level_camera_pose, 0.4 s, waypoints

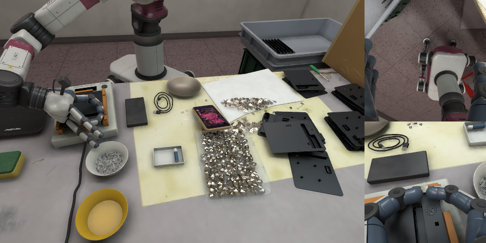R -221 423 435, 85 49 17, 18 4 -98, 3, tips 0 -12 129, 23 98 133, 0 9 131, -23 97 134. L 337 166 992, 0 100 0, -57 0 -82, 126, tips 0 76 145, 23 -74 147, 0 -74 147, -23 -74 147. Camera 489, 3 72 70, 100 -4 0
R445606359585549517518504402003t500500500i500500500m500500500r500500500 L584541498500600500443500418126t500500500i500500500m500500500r500500500

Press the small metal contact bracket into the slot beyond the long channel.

R445606359585549517518504402000t500502498i500496503m500495497r500494504
